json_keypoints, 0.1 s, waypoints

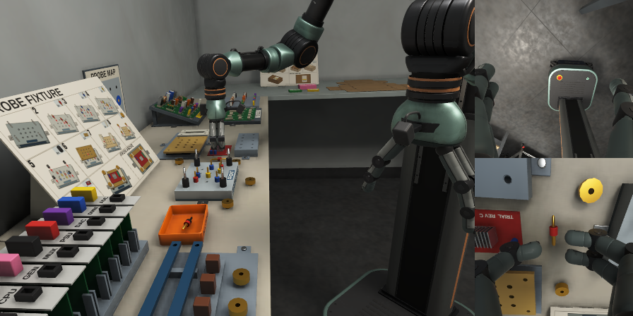R 432 -408 43, 1 0 -100, 59 81 0, 23, tips 0 -21 129, 12 19 131, -12 19 131. L 484 182 114, 0 0 -100, 0 -100 0, 126, tips 0 75 145, 12 -74 147, -12 -74 147. Base. Camera 941 367 348, -56 -75 -35, -79 61 -5
{"right": {"points": [430.9, -407.6, 162.8, 418.8, -425.1, 42.7, 444.3, -390.2, 42.8], "thumb": [0.0, -21.2, 129.1], "index": [11.5, 19.1, 130.5], "middle": [-11.5, 19.2, 130.5]}, "left": {"points": [484.4, 182.1, 234.0, 484.1, 109.1, 114.0, 484.2, 255.2, 114.1], "thumb": [0.0, 75.2, 145.4], "index": [11.5, -74.1, 146.5], "middle": [-11.5, -74.1, 146.5]}, "base": [0.0, 0.0, 0.000]}

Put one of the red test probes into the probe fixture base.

{"right": {"points": [431.2, -407.6, 161.5, 420.6, -422.9, 41.5, 443.0, -392.5, 41.5], "thumb": [0.0, -20.2, 129.1], "index": [11.5, 17.1, 130.5], "middle": [-11.5, 17.2, 130.5]}, "left": {"points": [483.7, 182.6, 234.4, 483.6, 109.5, 114.4, 483.6, 255.6, 114.3]}, "base": [0.3, 0.0, 0.001]}
